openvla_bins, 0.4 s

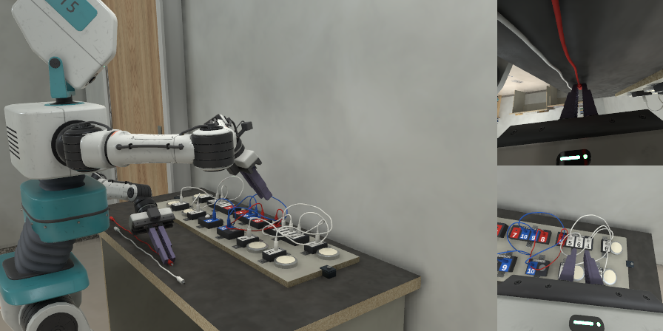R 47 85 1391, 51 72 47, 56 14 -81, 18. L -232 267 1354, 45 69 -57, 84 -13 52, 11. Base. Camera 554, -3 -98 -21

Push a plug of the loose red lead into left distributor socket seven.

128 128 128 128 128 128 37 128 108 125 136 132 129 0 128 128 128
